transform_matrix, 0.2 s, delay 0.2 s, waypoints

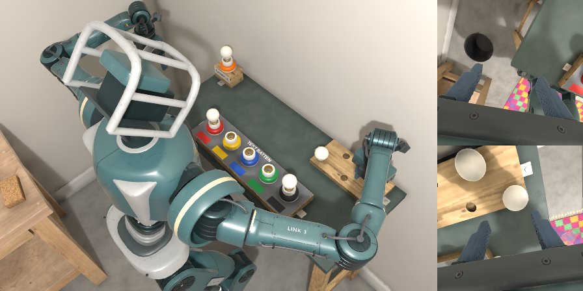R 506 -344 112, 0 0 -100, -8 -100 0, 61. L 314 455 202, 1 0 -100, 22 -97 0, 80. Base. Camera -130 -609 1195, 30 50 -81, 76 -64 -11
right matrix: 0.997 -0.082 0.000 0.506 -0.082 -0.997 0.000 -0.344 0.000 0.000 -1.000 0.112; gripper: 0.061
left matrix: 0.975 0.224 0.009 0.314 0.224 -0.975 0.000 0.455 0.008 0.002 -1.000 0.202; gripper: 0.080
base: 0.000 0.000 0.000

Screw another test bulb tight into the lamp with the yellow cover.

right matrix: 1.000 0.005 0.000 0.522 0.005 -1.000 -0.009 -0.359 0.000 0.009 -1.000 0.109
left matrix: 0.975 0.220 0.008 0.314 0.220 -0.975 -0.003 0.456 0.007 0.005 -1.000 0.202
